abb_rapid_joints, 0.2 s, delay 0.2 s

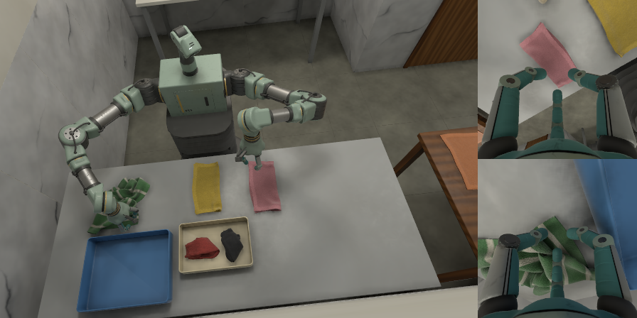R joints 107 46 -122 82 -100 86 -114, 555 -348 838, 0 0 -100, 50 -86 0, 36, tips 0 -26 146, 23 13 146, -22 13 146. L joints 108 49 -78 119 -123 130 -75, 428 227 1029, 16 1 -99, -17 -99 -3, 40, tips 0 28 147, 25 -14 147, -24 -14 147. Torso joints 264. Base. Camera 953 177 2029, -48 -1 -88, 9 99 -5
T_ROB_R: MoveAbsJ [107.1,45.6,-122.3,82.1,-99.9,85.8,-114.3], vmax, fine, tool0;
T_ROB_R: g_MoveTo 35.8;
T_ROB_R: Set_thumb [0.0,-26.1,146.5];
T_ROB_R: Set_index [22.6,12.7,146.3];
T_ROB_R: Set_middle [-22.4,12.7,146.2];
T_ROB_L: MoveAbsJ [108.3,49.0,-78.3,118.9,-123.0,129.8,-74.7], vmax, fine, tool0;
T_ROB_L: g_MoveTo 40.3;
T_ROB_L: Set_thumb [0.0,28.1,146.7];
T_ROB_L: Set_index [24.7,-14.2,146.5];
T_ROB_L: Set_middle [-24.2,-13.9,146.7];
Set_torso [263.6];
Set_base [0.0,0.0,0.0];

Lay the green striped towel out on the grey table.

T_ROB_R: MoveAbsJ [104.9,45.7,-122.1,82.2,-100.4,83.6,-113.0], vmax, fine, tool0;
T_ROB_R: g_MoveTo 36.0;
T_ROB_R: Set_thumb [0.0,-25.7,146.0];
T_ROB_R: Set_index [22.9,12.8,146.4];
T_ROB_R: Set_middle [-22.8,12.8,146.3];
T_ROB_L: g_MoveTo 40.1;
T_ROB_L: Set_thumb [0.0,28.7,146.5];
T_ROB_L: Set_index [25.1,-14.5,146.7];
T_ROB_L: Set_middle [-24.0,-13.7,146.7];
Set_base [0.0,-0.2,0.0];
